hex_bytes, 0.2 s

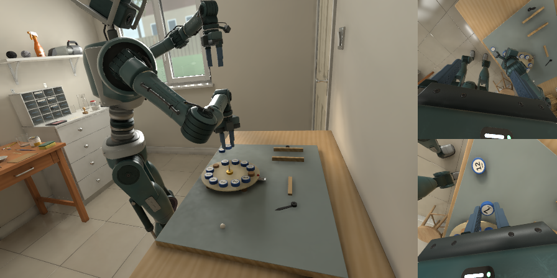R 35 373 878, 1 100 -1, 94 -1 35, 29. L 21 41 1013, 0 100 0, 36 0 -93, 110. Base. Camera 453, -5 36 93, 99 13 0

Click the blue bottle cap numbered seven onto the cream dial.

71A6D07FF80280D30DFEE800800800800800800000800800800
